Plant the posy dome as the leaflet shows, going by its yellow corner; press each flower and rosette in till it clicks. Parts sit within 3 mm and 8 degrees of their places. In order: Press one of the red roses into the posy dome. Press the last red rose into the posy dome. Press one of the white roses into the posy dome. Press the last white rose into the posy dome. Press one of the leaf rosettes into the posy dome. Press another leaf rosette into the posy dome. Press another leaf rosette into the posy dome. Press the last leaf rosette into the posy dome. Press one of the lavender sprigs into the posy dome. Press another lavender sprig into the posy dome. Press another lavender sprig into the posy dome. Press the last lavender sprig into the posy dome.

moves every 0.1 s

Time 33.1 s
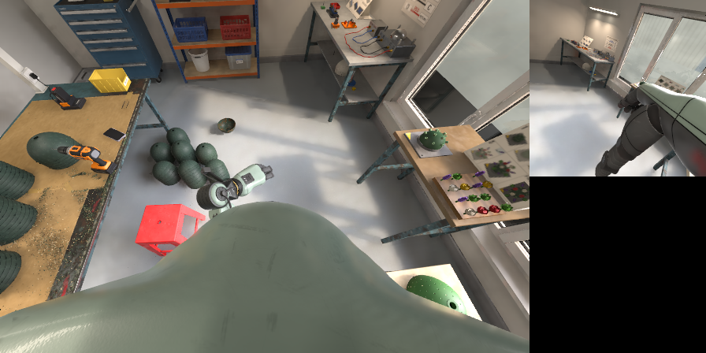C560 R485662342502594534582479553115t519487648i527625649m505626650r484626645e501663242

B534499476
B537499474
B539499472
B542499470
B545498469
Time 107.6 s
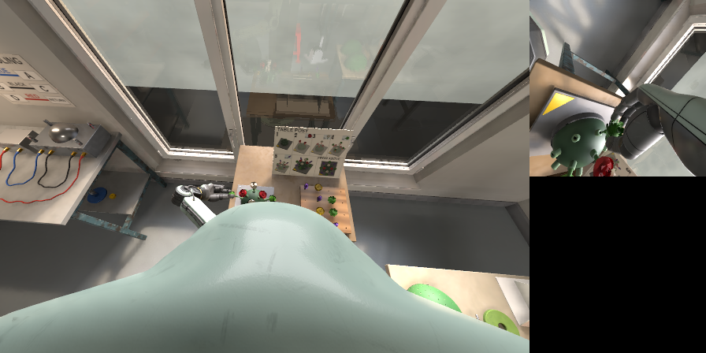C560 R452715347591539516459574554032t519529648i531579650m507580649r486551567e476659268

R505503499
R505503500
R505503500
R505503500
R505503500
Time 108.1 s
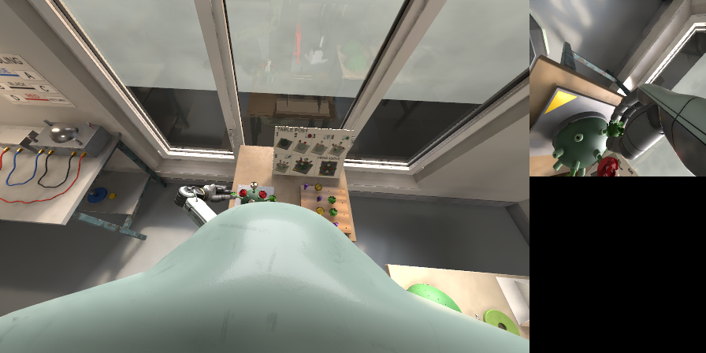C560 R454717346591539516459574554032t519529648i531579650m507580649r486551567e478660267

R505503500
R505503500
R500500501
hold
hold
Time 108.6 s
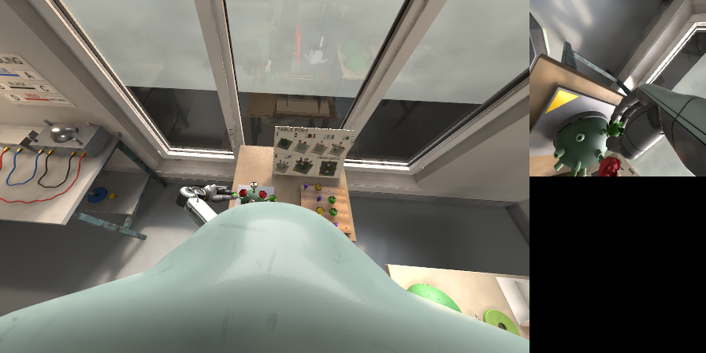C560 R455717346591539516459574554032t520529648i531579650m507580649r486551567e479660267

hold
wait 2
Rt502521495i498488497m500491497
Rt500504500i500498500m500498500
R500500501499500500500t500499500i500501500m500501500
hold
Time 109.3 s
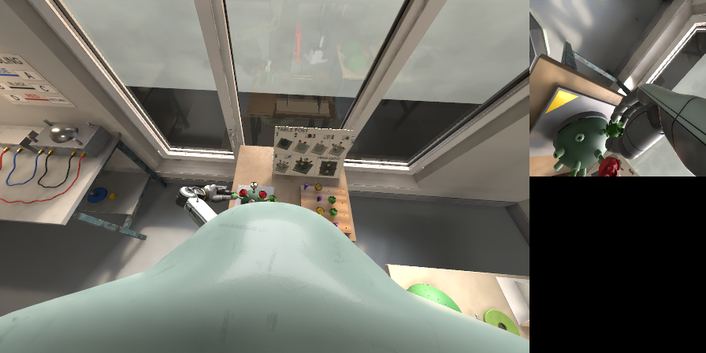C560 R455718346591539516459574553035t520527649i531580651m507580650r486551567e478660267

Rt500500499i500501499m500501499
R500499501i500501500m500501500
R495495501t500497500i500504500m500504500
R489491502t500494500i499510500m500508500r500498505
R486487503501500501500t500492500i499513499m500510500r500499506
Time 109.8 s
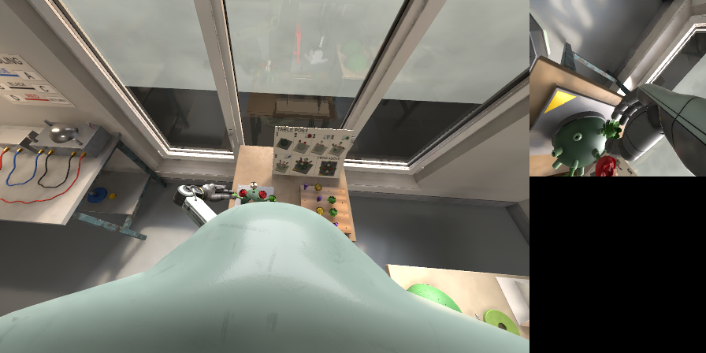C560 R452715347591539516459574553043t520524648i531585650m508585649r487551568e476659268

R487482504502501502500t500496500i499508499r500500508
R493477506504502503500i500502500r500499507
R502474508505504504500m501501500r500499506
R516472510507506506500r500498504
R528472513509506508500
